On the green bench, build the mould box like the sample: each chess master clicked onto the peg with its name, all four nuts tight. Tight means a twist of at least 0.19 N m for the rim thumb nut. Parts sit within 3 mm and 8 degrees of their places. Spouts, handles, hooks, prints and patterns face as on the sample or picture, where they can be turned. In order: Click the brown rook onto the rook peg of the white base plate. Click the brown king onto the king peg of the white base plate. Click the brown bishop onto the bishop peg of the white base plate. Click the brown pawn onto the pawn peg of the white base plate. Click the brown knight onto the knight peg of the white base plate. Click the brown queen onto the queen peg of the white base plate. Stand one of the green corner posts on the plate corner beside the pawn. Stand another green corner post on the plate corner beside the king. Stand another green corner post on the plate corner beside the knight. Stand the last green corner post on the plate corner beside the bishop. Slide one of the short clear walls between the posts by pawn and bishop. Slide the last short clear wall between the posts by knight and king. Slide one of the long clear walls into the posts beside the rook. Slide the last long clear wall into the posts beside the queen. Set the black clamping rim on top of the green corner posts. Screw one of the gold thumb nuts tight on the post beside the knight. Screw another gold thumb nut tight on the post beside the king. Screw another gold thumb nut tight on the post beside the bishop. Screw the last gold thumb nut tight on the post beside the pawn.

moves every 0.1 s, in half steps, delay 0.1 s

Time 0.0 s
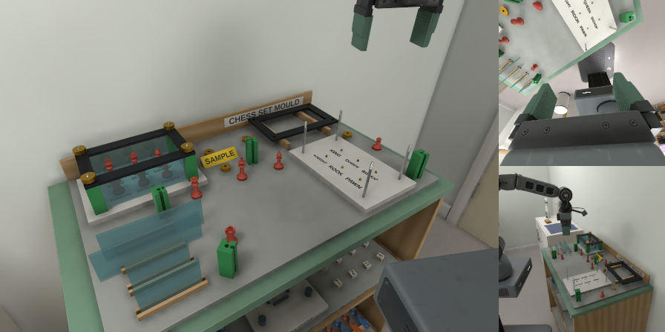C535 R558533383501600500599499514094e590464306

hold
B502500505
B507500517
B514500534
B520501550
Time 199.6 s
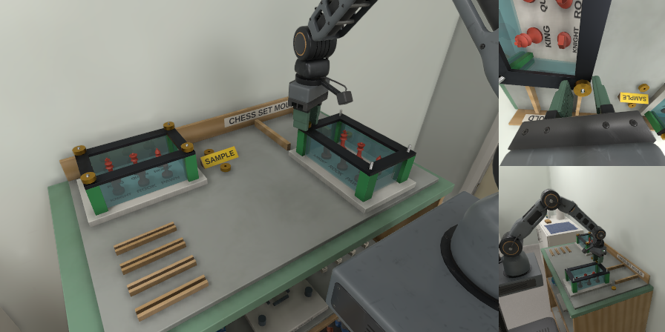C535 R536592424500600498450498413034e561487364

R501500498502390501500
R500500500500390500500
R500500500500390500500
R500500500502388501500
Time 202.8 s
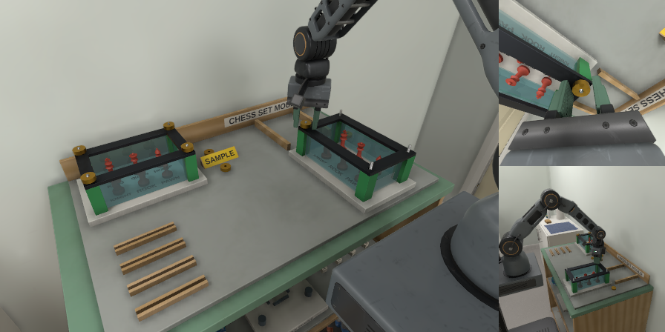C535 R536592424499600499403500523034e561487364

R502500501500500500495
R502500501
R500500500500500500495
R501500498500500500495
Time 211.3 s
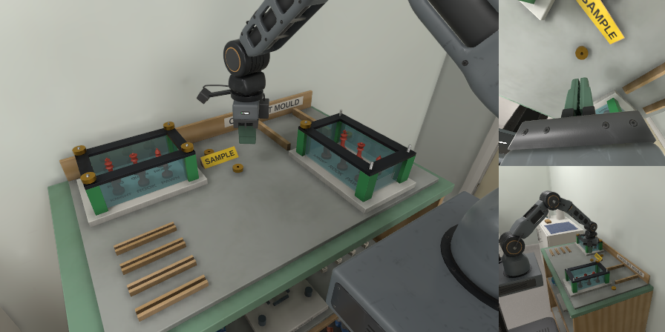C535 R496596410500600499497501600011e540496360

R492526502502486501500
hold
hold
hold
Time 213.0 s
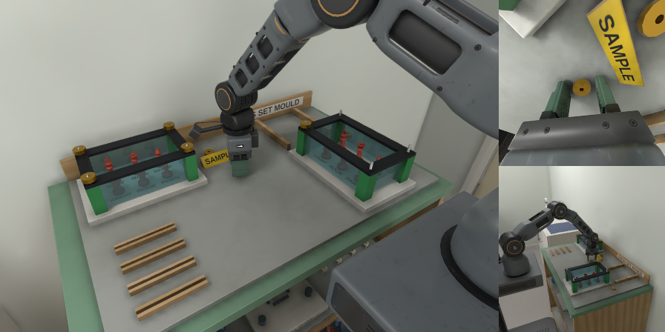C535 R494615411500600500487500599044e536507364

hold
hold
R500500500500500500465
hold
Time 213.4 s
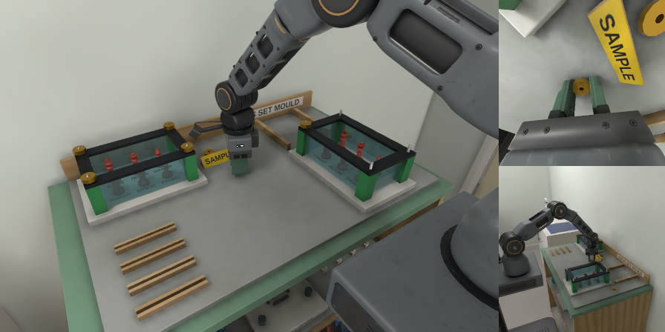C535 R494615410500600500487500599026e536506364

hold
R502496501
R502478501500496500500
R506456501500490500500
R519434507500482500500
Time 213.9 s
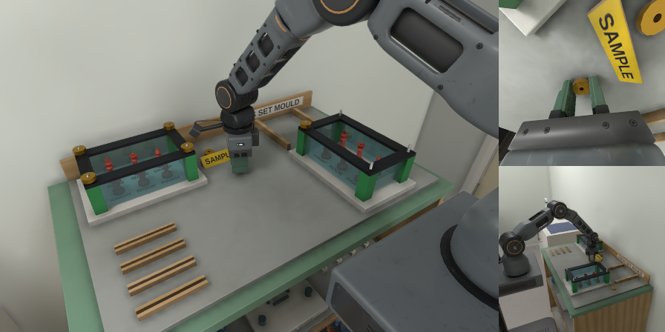C535 R494611411500600500485500599026e537503363

R536420515500472500500
R554422523500464500500
R567432529500458500500
R578448534500454500500
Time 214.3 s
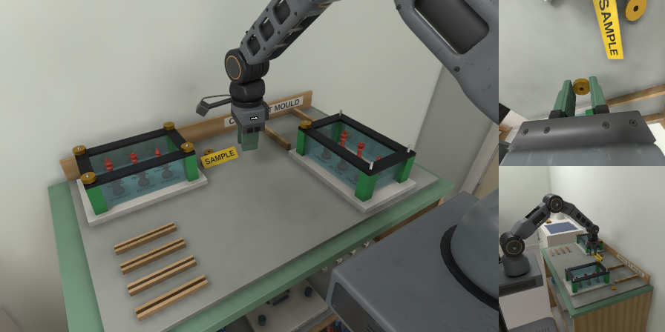C535 R503595415499600500463500593026e546492361

R586458536501450498500
R591468539501448498500
R593474540501448498500
R593480540500448500500
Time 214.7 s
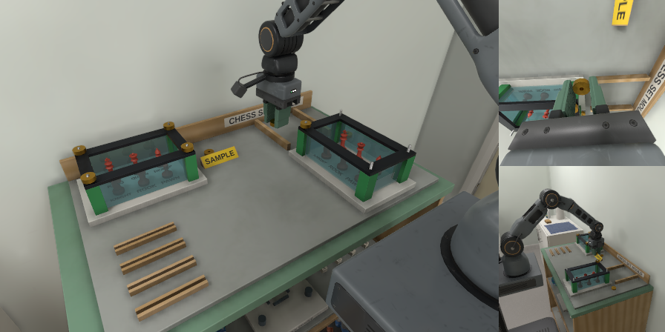C535 R522587422499600500431500572026e557486362

R593484540500448500500
R593488540501446498500
R593492540501446498500
R591494539501450498500
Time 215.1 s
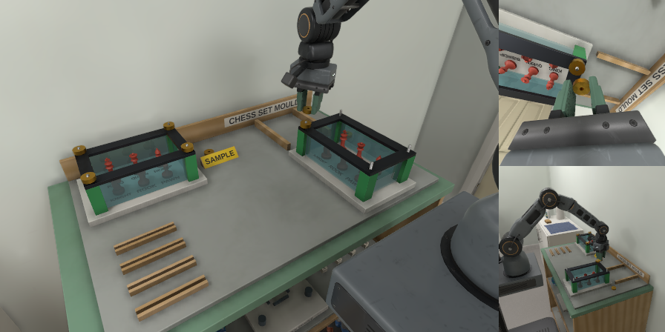C535 R543583431499600500408500540026e567485365

R583496537501454498500
R567498529500460500500
R550500521500470500500
R528500512501484498500
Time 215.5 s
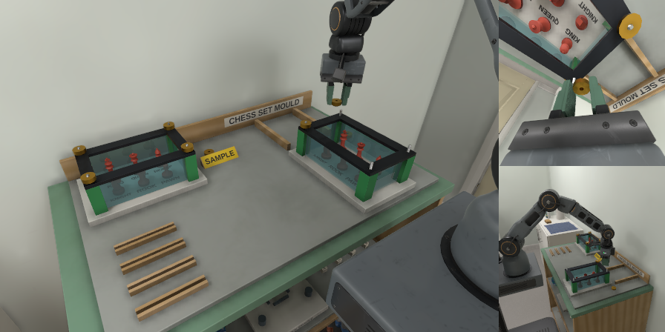C535 R560583438499600499400499508026e573487368

hold
hold
hold
R500504500499500502500
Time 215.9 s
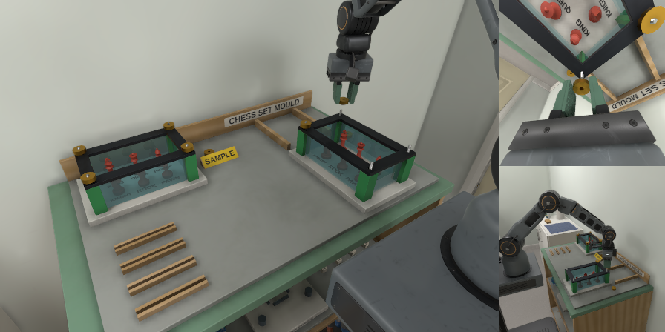C535 R562583439500600500400500504026e574487368

R498510499
R498514499496500502500
R500514500
R499512502
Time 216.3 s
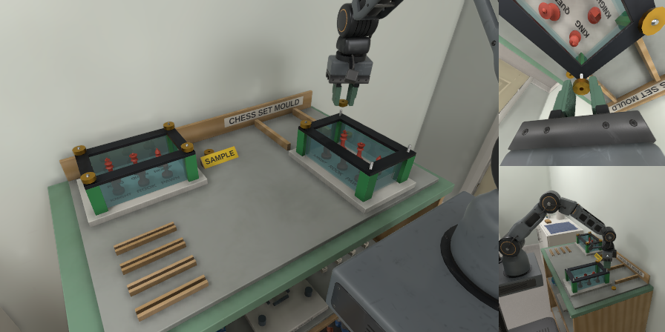C535 R562585439499600498400499504026e574489369

R500512500
R499510497
R499510497
R498510499
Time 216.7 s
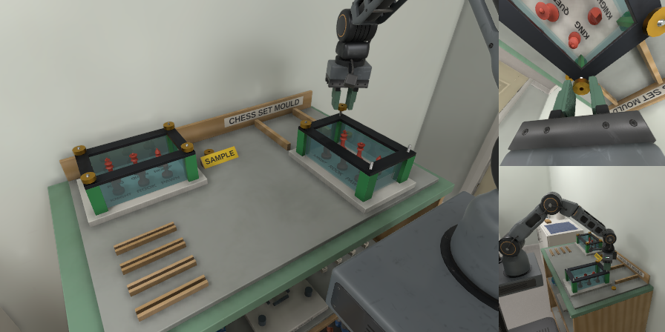C535 R562587439499600498400499504026e573489370

R498512499
R500514500
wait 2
R500504500
R500496500
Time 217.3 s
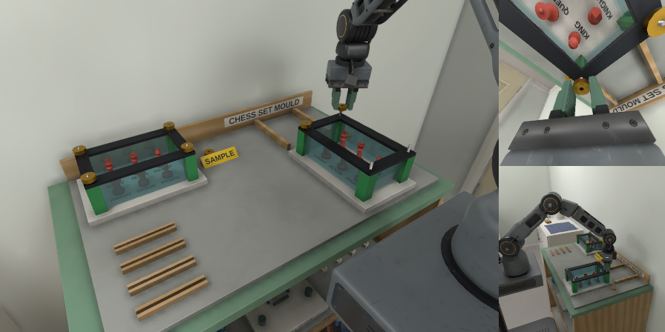C535 R562587439499600498400499504026e573489370

R499494502
R501494503
R501498503
R502502501
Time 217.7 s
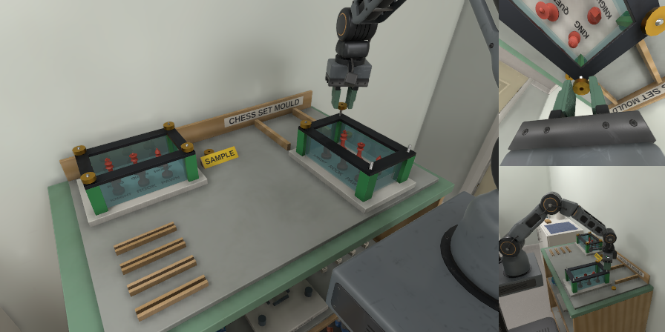C535 R562586439499600498400499504026e574489370

R499506497
R499508497
R498508499
R500508500
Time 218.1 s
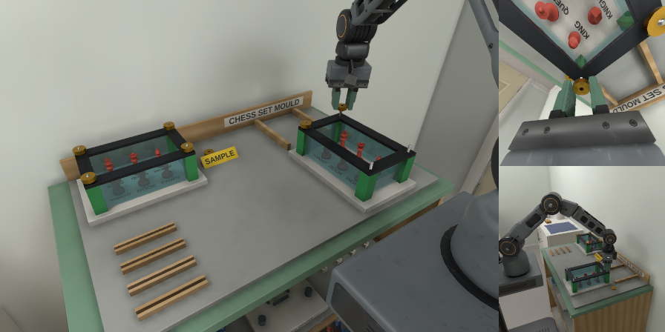C535 R562587439499600498400499504026e573490370

R500508500
hold
hold
R500502500
R500506500
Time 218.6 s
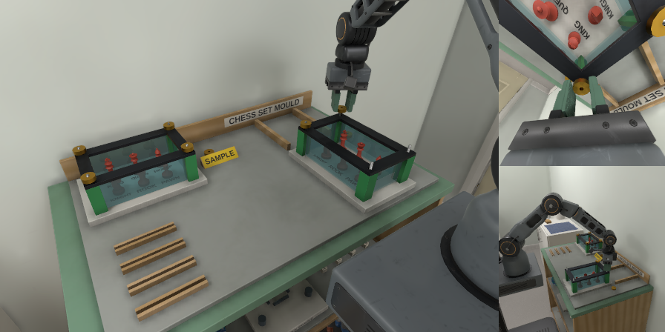C535 R562589439499600498400499504026e573490371

R500510500
R500508500
R500504500
hold
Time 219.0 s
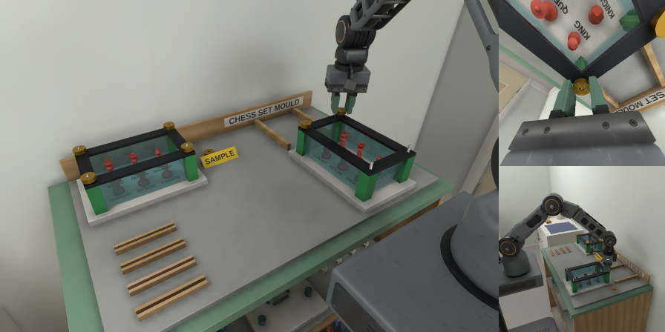C535 R562590439499600498400499505025e573491371

hold
R498500499498544499506
R498500499498590499500
R498500499498608499500
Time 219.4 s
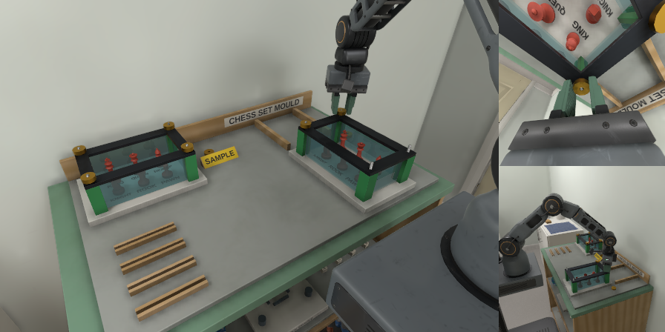C535 R562590439499600498404499527025e573491371

R498500499497612498500
R497500501497612498500
R497500501497612498500
R497500501499612497500
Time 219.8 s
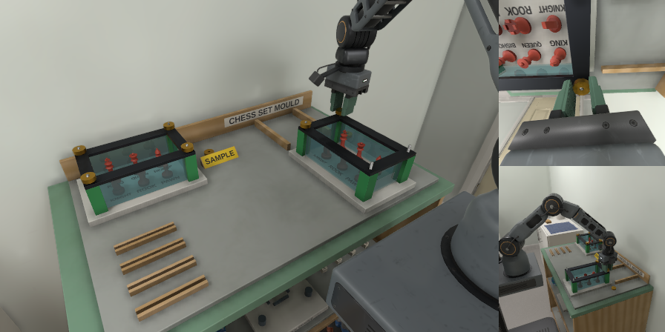C535 R562590439498600498455501589025e573491372

R496500502499612497500
R496500502497610498500
R496500502498610499500
R496500502498612499500
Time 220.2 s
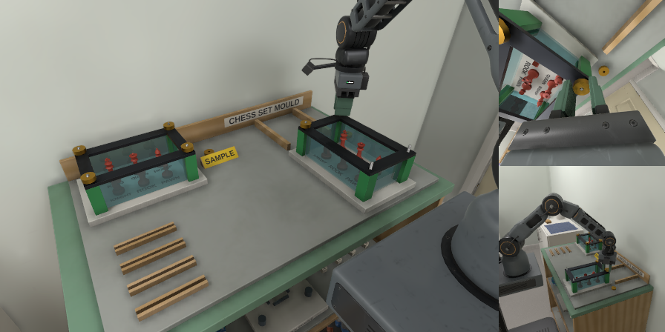C535 R562590439499600498536503593025e573491371

R497500505498612499500
R497502505498612499500
R497502505498612499500
R497502505498612499500
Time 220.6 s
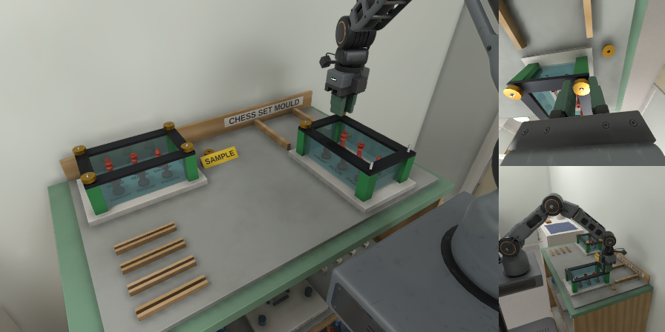C535 R562591438499600497594502535025e573491371

R499502506499612497500
R499502506499610497500
R499502506499610497500
R500500504499612497500
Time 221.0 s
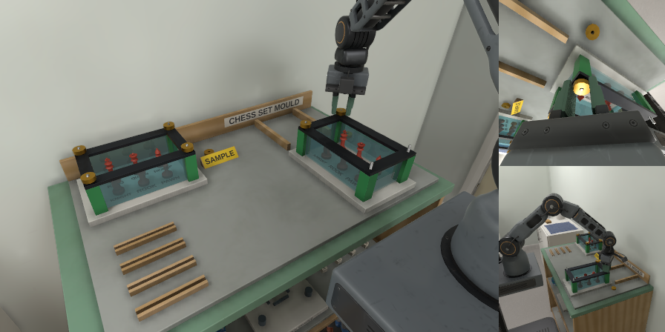C535 R561591439499600497589500454025e573491372

R500500504499612497500
R500500504499612497500
R501500506499612497500
R502500504499612497500
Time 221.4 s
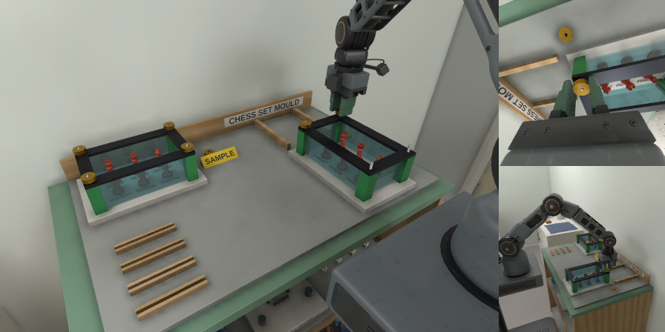C535 R561591439498600498525498403025e573491372

R501500503498612499500
R501500503497610498500
R502500501497610498500
R502500501497612498500
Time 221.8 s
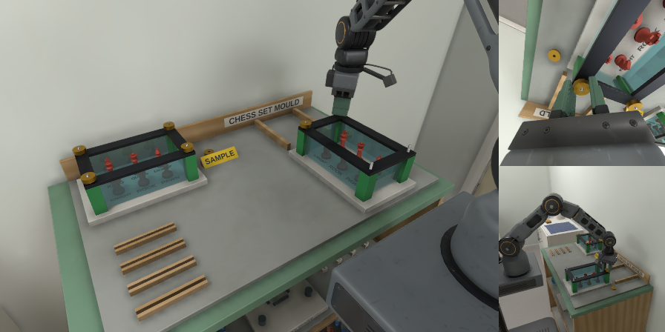C535 R561591439499600498445497416025e573491372

R502500501497604498500
R502500501498564499500
hold
hold
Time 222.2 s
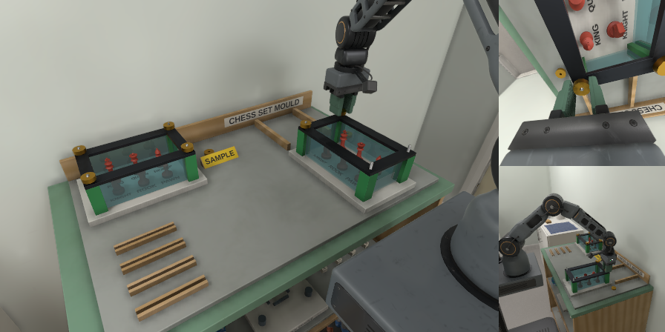C535 R561591439498600498407497462025e573491372

R500500500500500500500
hold
R500500500500502500510
R500500500500502500509
hold
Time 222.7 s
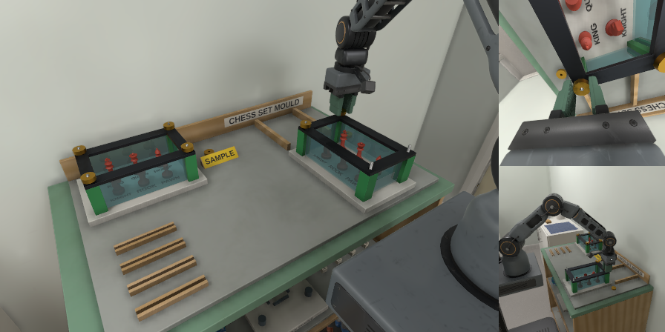C535 R561591439498600498407497463025e573491372

hold
hold
hold
R500500500500492500500
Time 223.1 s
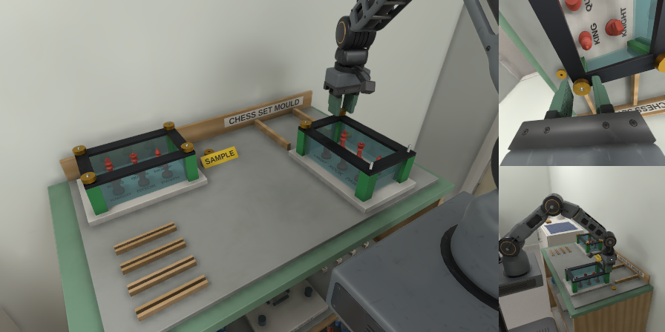C535 R561591439498600498407497463034e573491372

R500500500500452500500
R500500500502412501500
R500502500502394501500
R500500500502390501500
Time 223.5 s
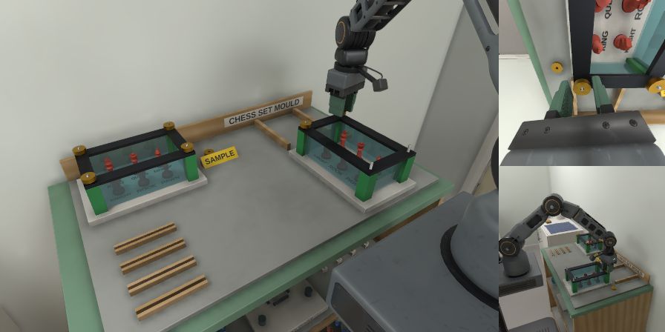C535 R561591439499600498440497420034e573491372

R500500500502390501500
R500500500502390504500
R500500500501390503500
R500500500502390501500
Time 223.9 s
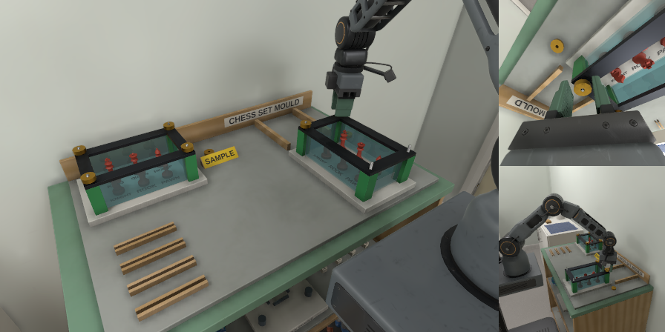C535 R561591439499600497519498402034e573491372

R500500500503388502500
R500500500502388504500
R500500500501390503500
R500500500502390501500
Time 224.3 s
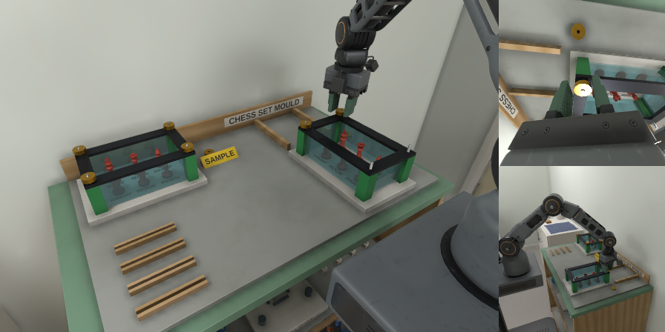C535 R561591439498600498586500449034e573491372

R500500500502390501500
R500500500502390501500
R500500500502390501500
R500500500501390503500
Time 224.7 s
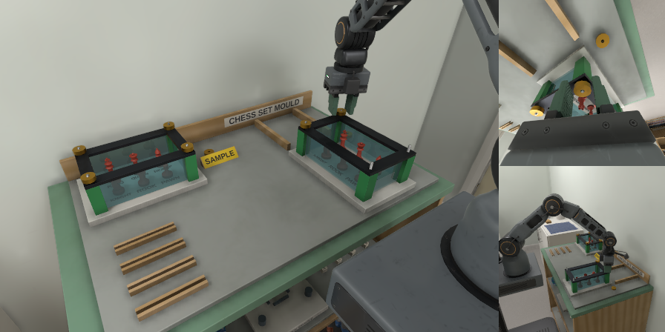C535 R561591439499600498596502530034e573491372

R500500500501390503500
R500500500503390502500
R500500500503390502500
R501498498502390501500
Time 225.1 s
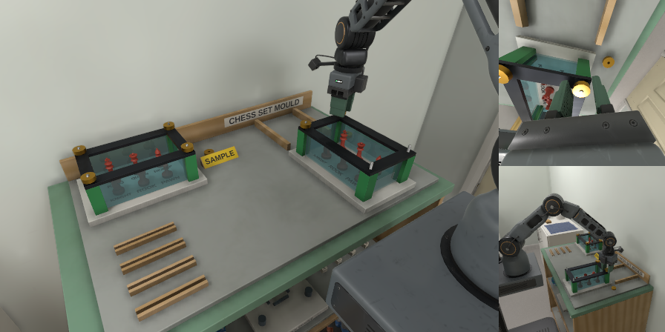C535 R561591439499600498542502591034e573491372

R500500500502390501500
R500500500501390503500
R500500500501390503500
R502500501503390502500
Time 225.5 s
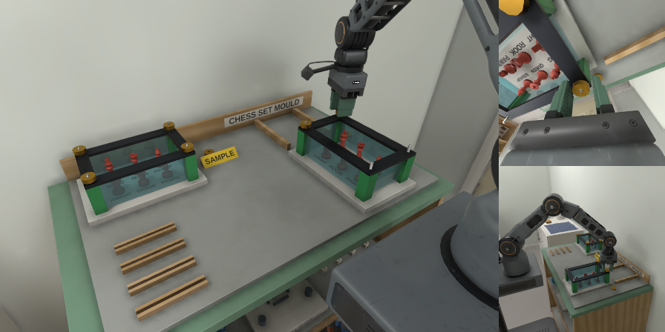C535 R561591439499600497461502592034e573491372

R500500500503388502500
R500500500502396501500
R500500500500436500500
R500500500500478500500
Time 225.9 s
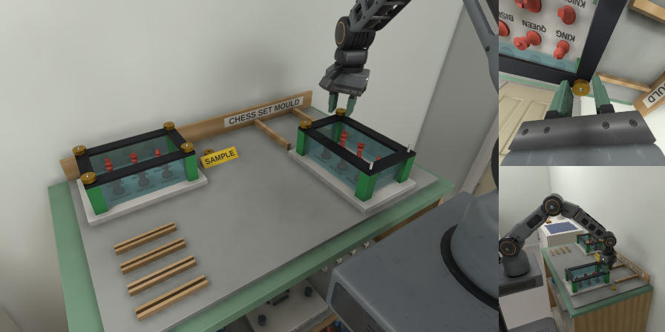C535 R561591439499600498411500546034e573491372

hold
hold
R500500500500502500488
hold
R503500499
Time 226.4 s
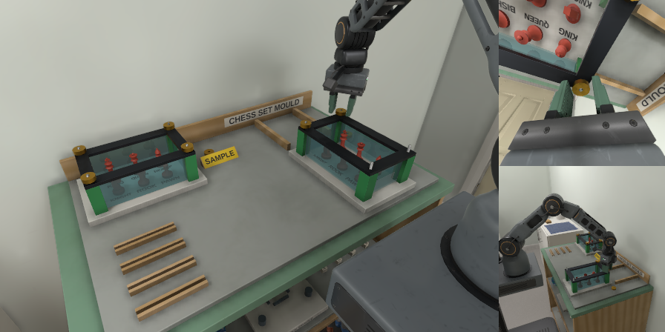C535 R561591439499600498411500545034e573491372

hold
hold
hold
R500500500500506500500
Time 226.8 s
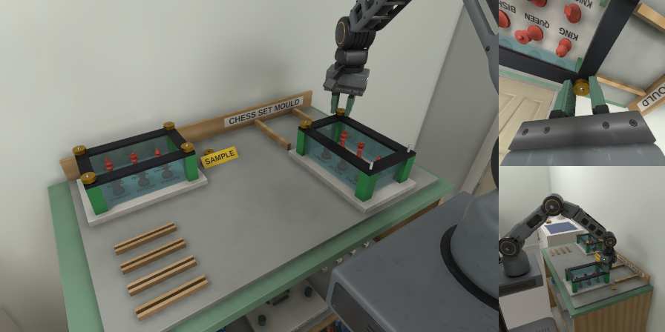C535 R562591439499600498411500545026e573491372

R500500500500546500496
R500500500498588499500
R500500500498606499500
R499500502497610498500
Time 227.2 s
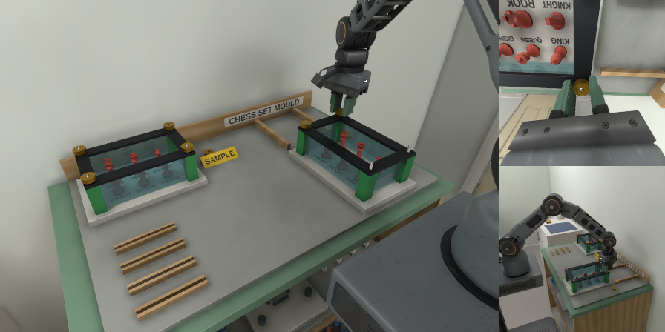C535 R562591439498600498447501585025e573491372

R499500502497610498500
R499500502497610498500
R499500502497610498500
R498500503498610496500
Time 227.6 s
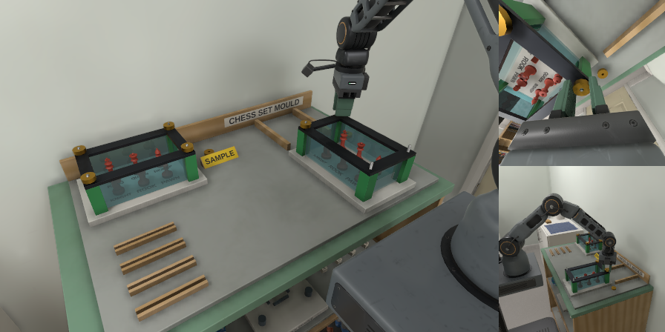C535 R562591439498600498527503596025e573491372

R498500503498610496500
R498500503498612499500
R500500504498612499500
R500500504498610499500
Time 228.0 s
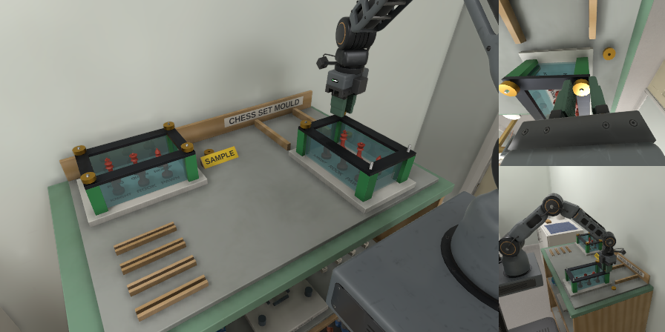C535 R562591439499600497590502543025e573491372

R500500504499610497500
R500500504499610497500
R501500506499610497500
R501500506499610497500
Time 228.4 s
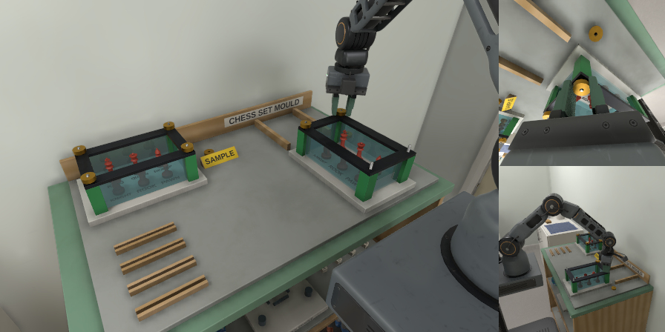C535 R561591439498600497593501463025e573491372

R501500506499610497500
R501500506498610496500
R502500504498612496500
R502500504499612497500
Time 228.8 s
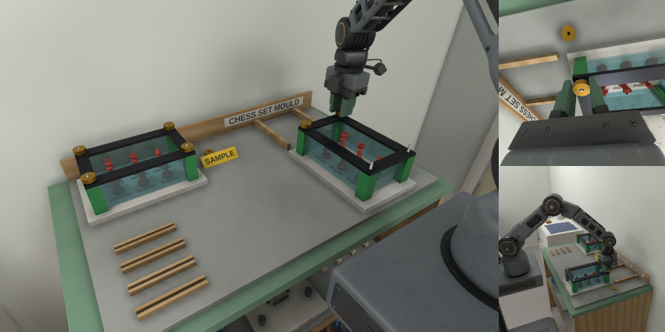C535 R561591439498600497534498406025e573491372

R502500504499610497500
R503500502497610498500
R503500502497610498500
R503500502497610498500
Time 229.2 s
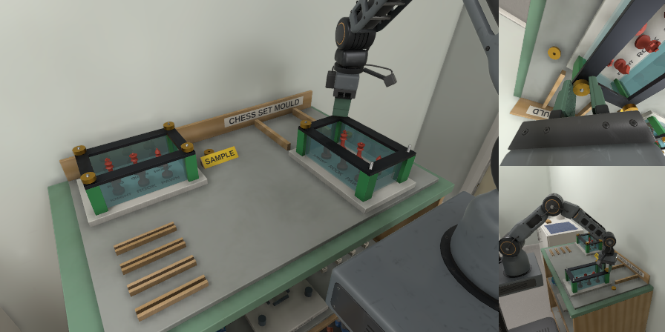C535 R561591439498600498453497412025e573491372

R503500502497610498500
R502500501497604498500
R502500501498564499500
R502500501498522499500
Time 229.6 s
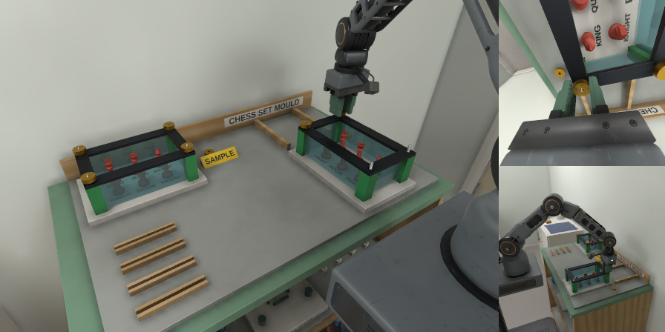C535 R561591439498600498408497462025e573491372

hold
hold
R502500501500500500510
R502500501500500500509
hold
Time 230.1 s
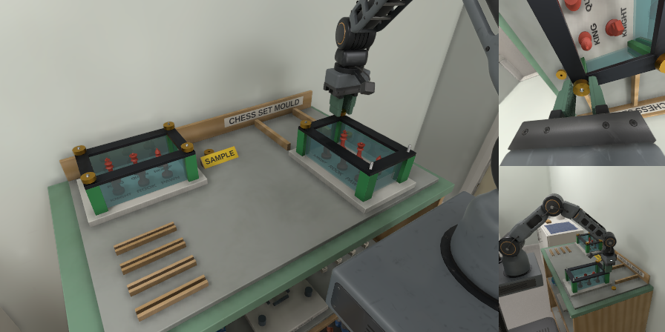C535 R561591439498600498407497464026e573491372

hold
R500500500500492500500
R500500500500452500500
R500500500502410501500
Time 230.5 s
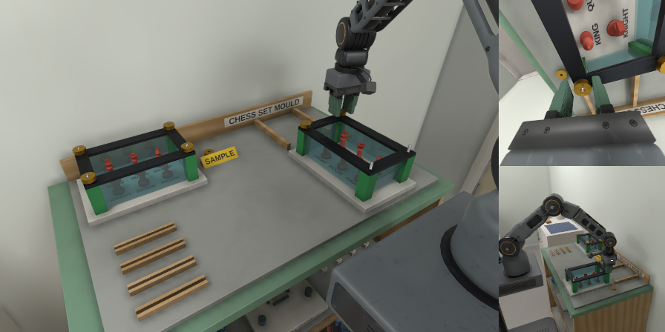C535 R562591439498600497413497450034e573492372

R500500500502394501500
R501500498502390501500
R500500500502390504500
R500500500502390504500
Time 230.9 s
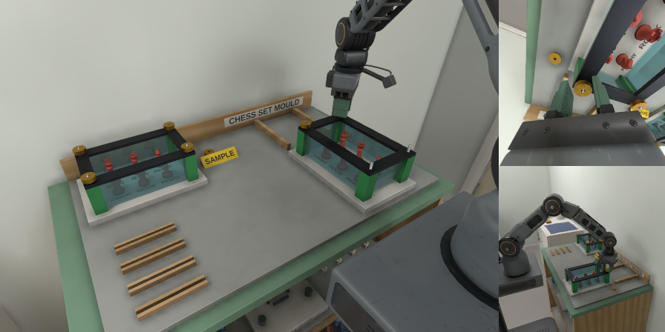C535 R562591439498600498478497403034e573492372

R500500500502390501500
R500500500502390501500
R500500500502390501500
R500500500501390503500
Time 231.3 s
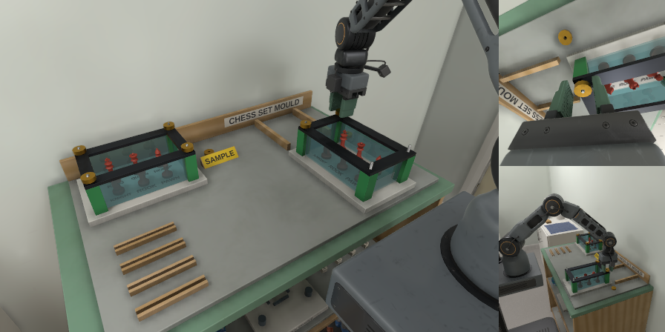C535 R562591439499600498557499418034e573492372

R500500500501388503500
R500500500503390502500
R500500500503390502500
R500500500502390501500
